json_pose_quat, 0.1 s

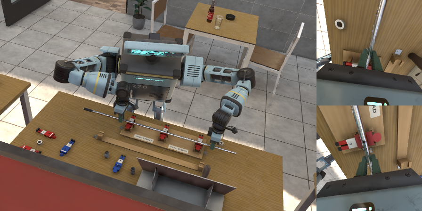R 361 -132 68, 0 0 -100, 96 -27 0, 14. L 499 370 69, 0 0 -100, 96 -27 0, 14. Base. Camera 1634 -37 1274, -76 6 -65, -2 99 12
{"right": {"position": [0.361, -0.132, 0.068], "rotation": [0.001, -0.796, -0.605, -0.001], "gripper": 0.014}, "left": {"position": [0.499, 0.370, 0.069], "rotation": [0.002, -0.796, -0.605, 0.000], "gripper": 0.014}, "base": [0.000, 0.000, 0.000]}

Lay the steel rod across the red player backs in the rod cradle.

{"right": {"position": [0.362, -0.131, 0.060], "rotation": [0.001, -0.798, -0.603, -0.001], "gripper": 0.000}, "left": {"position": [0.499, 0.369, 0.061], "rotation": [0.000, -0.798, -0.602, 0.003], "gripper": 0.000}}
